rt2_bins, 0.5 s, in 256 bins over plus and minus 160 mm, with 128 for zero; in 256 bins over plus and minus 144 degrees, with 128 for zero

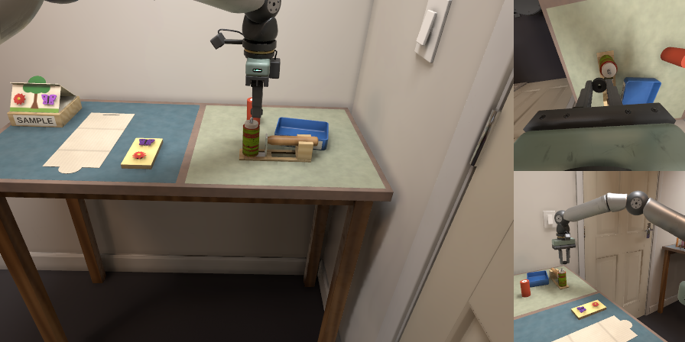R 503 -511 137, 0 0 -100, 100 -4 0, 25. Base. Camera -255 -507 466, 84 -1 -55, 1 -100 4

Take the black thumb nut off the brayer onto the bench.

0 93 110 97 128 128 98 255 128 128 128
